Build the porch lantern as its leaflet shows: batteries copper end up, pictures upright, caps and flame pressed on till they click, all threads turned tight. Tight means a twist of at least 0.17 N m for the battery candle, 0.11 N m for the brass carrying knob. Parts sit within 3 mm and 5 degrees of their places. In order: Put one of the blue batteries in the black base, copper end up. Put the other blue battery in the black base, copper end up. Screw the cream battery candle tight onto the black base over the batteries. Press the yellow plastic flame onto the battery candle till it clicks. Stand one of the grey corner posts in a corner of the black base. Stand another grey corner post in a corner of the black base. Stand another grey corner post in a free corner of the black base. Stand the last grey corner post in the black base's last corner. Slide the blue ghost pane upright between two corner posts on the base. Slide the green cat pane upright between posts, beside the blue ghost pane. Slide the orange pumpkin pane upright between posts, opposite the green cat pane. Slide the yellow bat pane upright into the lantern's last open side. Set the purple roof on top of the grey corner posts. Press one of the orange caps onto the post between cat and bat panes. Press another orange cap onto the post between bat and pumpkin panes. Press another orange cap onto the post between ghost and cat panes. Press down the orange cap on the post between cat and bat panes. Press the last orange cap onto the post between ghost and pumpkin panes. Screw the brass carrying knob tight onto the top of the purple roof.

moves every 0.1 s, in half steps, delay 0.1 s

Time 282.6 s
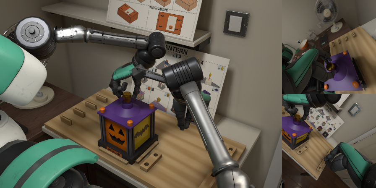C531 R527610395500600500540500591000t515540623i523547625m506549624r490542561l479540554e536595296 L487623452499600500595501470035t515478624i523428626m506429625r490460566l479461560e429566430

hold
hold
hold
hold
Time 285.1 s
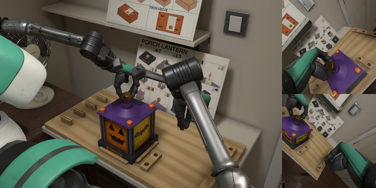C531 R527610395500600501540499591000t515540623i524548625m506549624r490542561l479540554e536595296 L487623451499600501416500446023t515473624i524435626m506435625r490458556l478459551e383566454

L499500502498598499500
L501500503498602499500e517596526
L501502504497606501500
L499502504497608501500
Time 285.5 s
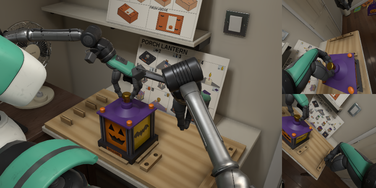C531 R527610395500600501540499591000t515540623i524548625m506549624r490542561l479540554e536596296 L487623451500600501401500517023t515473624i524435626m506435625r490458556l478459551e380582460

L500500500497610501500
L501502498497610501500e598520483
L501502498497610501500
L501502498499610504500e615488455
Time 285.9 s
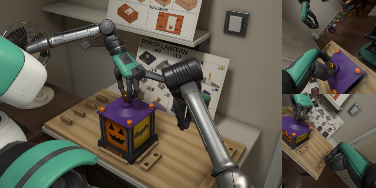C531 R527610395500600501540499591000t515540623i524548625m506549624r490542561l479540554e536596296 L487623452501600501443500582023t516473624i524435626m506435625r490458556l478459551e396592460

L501502498499610504500
L501500498499588502500
L501500496499558502500e564476455
L499502497501538504500e542460461
